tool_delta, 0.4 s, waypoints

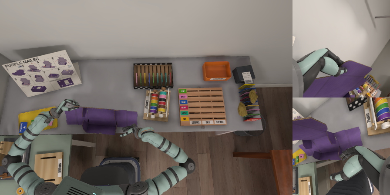R -154 1193 114, -92 31 -24, 12 81 57, 57, tips 13 5 105, 18 74 105, 3 74 105. L -407 1070 253, 99 14 -8, -11 18 -98, 0, tips 12 -32 104, 17 -41 105, 2 -42 105. Base. Camera 2206, -1 96 27, 100 1 0

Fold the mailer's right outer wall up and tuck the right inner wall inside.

R491524491485498470500t500500500i500500500m500500500 L469455505501499469501t503478490i499514494m502508496 B500500500
